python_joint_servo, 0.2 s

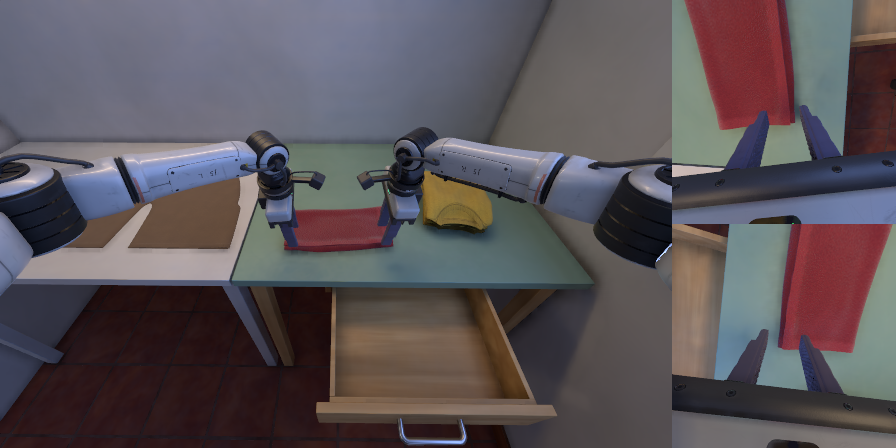R joints 85 16 -99 60 -92 70 -51, 616 -96 873, 15 7 -99, 98 12 16, 47. L joints 83 24 -95 70 -100 72 -35, 601 139 869, 17 -3 -98, -98 -12 -17, 47. Torso joints 389. Base. Head 3 45. Camera 151 4 1361, 70 4 -71, 5 -100 0
right.servo_j([1.489, 0.279, -1.727, 1.054, -1.612, 1.216, -0.898])
right.gripper.move(0.047)
left.servo_j([1.444, 0.418, -1.656, 1.223, -1.743, 1.261, -0.616])
left.gripper.move(0.047)
torso.move(0.389)
base.move(0.000, 0.000, 0.000)
head.move(0.052, 0.787)

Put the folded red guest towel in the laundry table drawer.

right.servo_j([1.467, 0.229, -1.722, 0.946, -1.609, 1.201, -0.955])
left.servo_j([1.437, 0.403, -1.656, 1.191, -1.745, 1.251, -0.632])
head.move(0.053, 0.788)
